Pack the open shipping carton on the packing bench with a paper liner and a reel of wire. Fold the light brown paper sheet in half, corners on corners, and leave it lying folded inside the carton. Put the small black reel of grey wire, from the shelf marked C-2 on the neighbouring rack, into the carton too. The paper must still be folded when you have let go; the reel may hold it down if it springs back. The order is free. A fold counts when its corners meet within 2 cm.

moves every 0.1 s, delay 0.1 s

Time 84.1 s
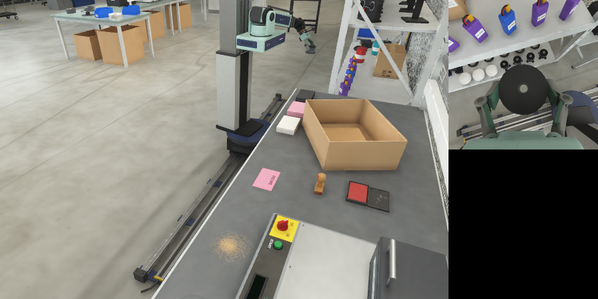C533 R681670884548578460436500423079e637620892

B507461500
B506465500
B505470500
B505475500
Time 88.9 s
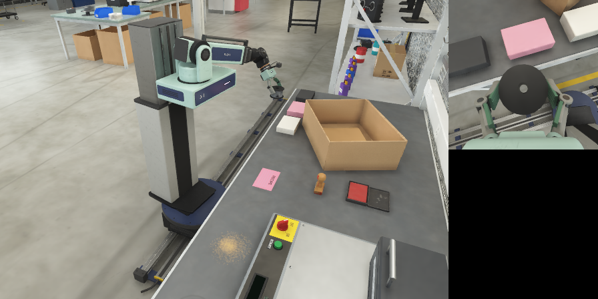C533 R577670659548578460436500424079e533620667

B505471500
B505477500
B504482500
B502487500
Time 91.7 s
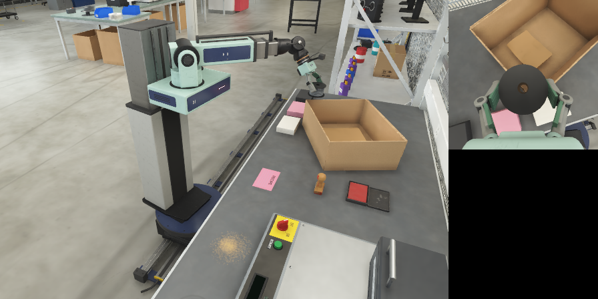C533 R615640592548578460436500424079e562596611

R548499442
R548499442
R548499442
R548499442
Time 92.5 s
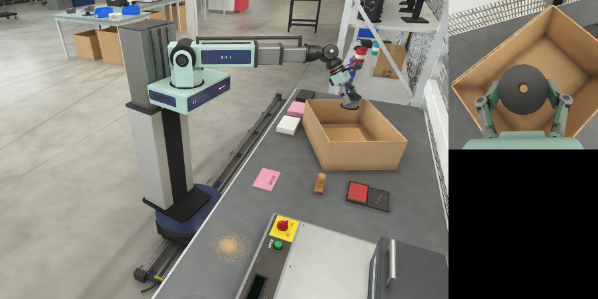C533 R643640558548578460436500424079e590596583

hold
hold
hold
R500516500
R500534501500499500500
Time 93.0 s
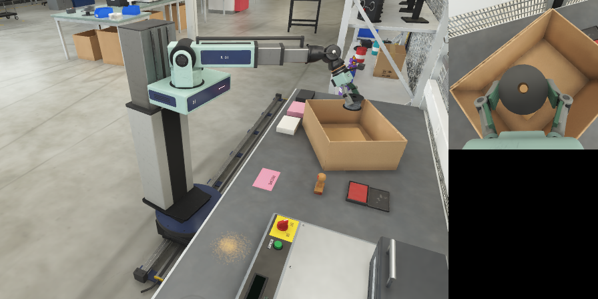C533 R644640557548578460436500424079e592596581

R500549501
R500554502
R499553502
R499551502
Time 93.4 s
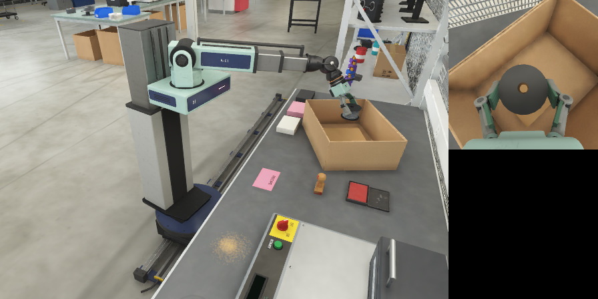C533 R644654557548578460436500423079e592606581

R499545501
R499538501
R499532501
R499529500
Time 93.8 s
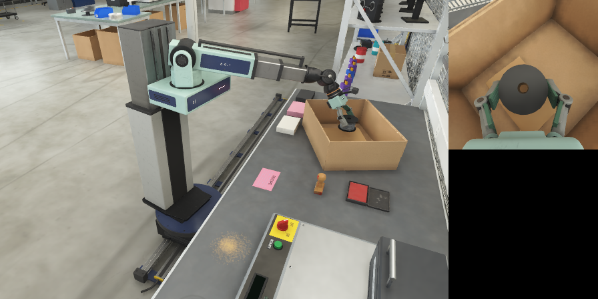C533 R644668558548578460436500423079e592618581

R500527500
R500526500
R500518500
hold
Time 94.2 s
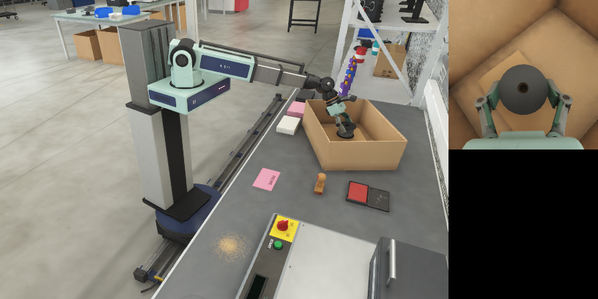C533 R644677558548578460436500423079e592626581

hold
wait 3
R499500500
R499502500
R499504500
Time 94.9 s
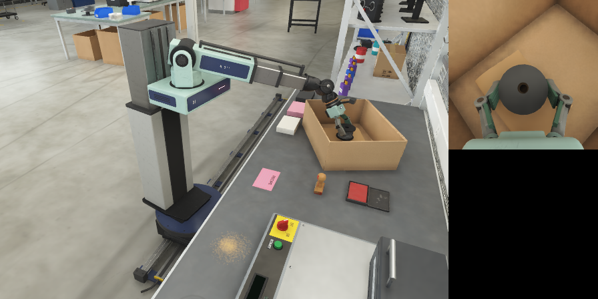C533 R644679558548578460436500423079e592628581

R500505500
R500506500
R500506500
R500507501
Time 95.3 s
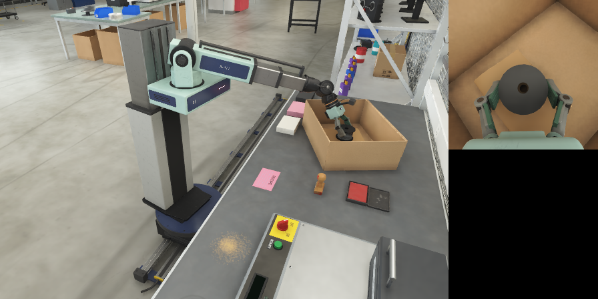C533 R644680558548578460436500423079e592630581

R500507501
R500499500
hold
hold
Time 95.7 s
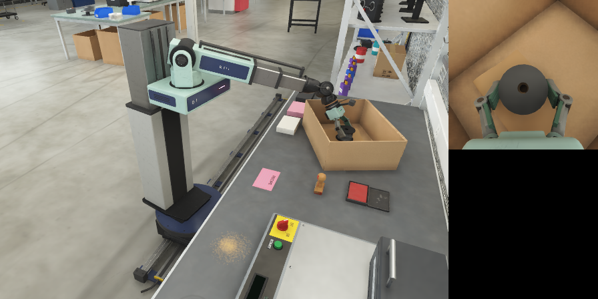C533 R644681558549577460436500423079e593631581

hold
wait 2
R500500501500500500517
hold
hold
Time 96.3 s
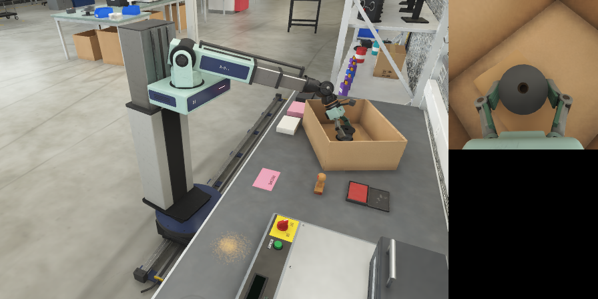C533 R644681558548578460436500423079e593630581

hold
hold
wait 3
R494492504
R489483508
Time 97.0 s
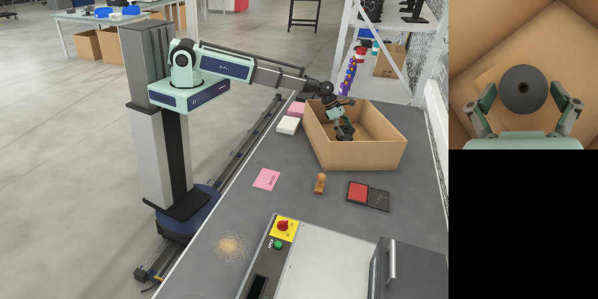C533 R644681558548578460436500423096e593630582

R485474512
R485467513
R487458511
R489450509
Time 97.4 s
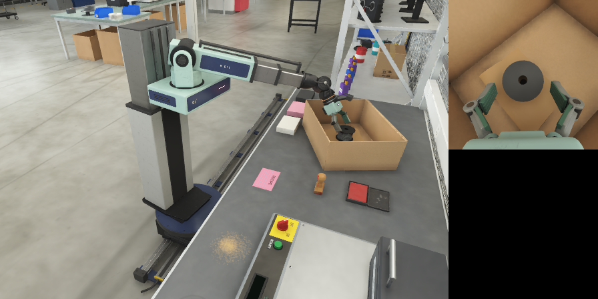C533 R641674561548578460436500423096e589625584

R492441506
R494436505
R495433504
R495432504
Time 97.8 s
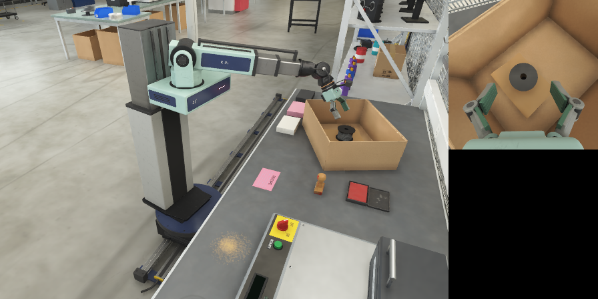C533 R638658563548578460436500423096e585611586

R495431504
R495435504
R497452503
R498472502
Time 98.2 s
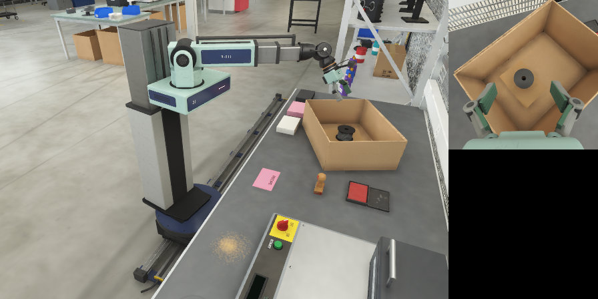C533 R636637564548578460436500423096e584593587

hold
hold
hold
hold
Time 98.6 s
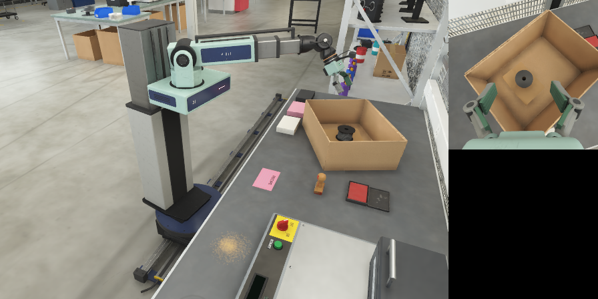C533 R636630565548578460436500423096e583587587

hold
hold
hold
hold
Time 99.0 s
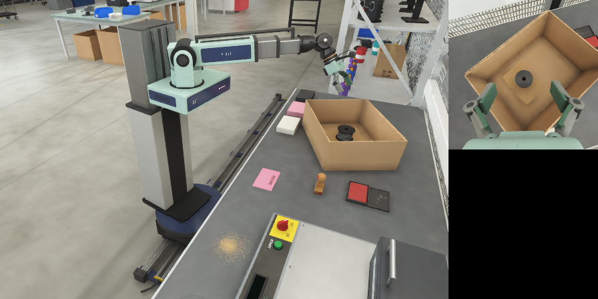C533 R636630565548578460436500423096e583587587

hold
hold
hold
